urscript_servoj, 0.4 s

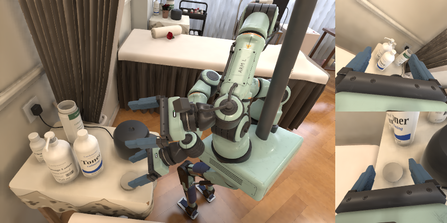R joints -54 91 56 81 45 -69 90, 50 495 69, 45 68 -58, 84 -55 1, 84. L joints 97 -38 -16 145 -86 -64 -98, 26 504 320, 66 70 -29, 75 -56 35, 94. Torso joints 247. Camera -259 677 648, 54 -54 -65, -65 -75 9
servoj([-0.9365, 1.5812, 0.9842, 1.4157, 0.7875, -1.2062, 1.5645]) # right
rq_move(27) # right
servoj([1.6947, -0.6631, -0.2835, 2.5347, -1.5087, -1.1181, -1.7117]) # left
rq_move(0) # left
set_torso([0.247])

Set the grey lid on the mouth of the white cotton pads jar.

servoj([-0.9374, 1.6851, 0.9534, 1.3165, 0.7056, -1.1440, 1.5739]) # right
servoj([1.6946, -0.6627, -0.2838, 2.5354, -1.5082, -1.1183, -1.7130]) # left
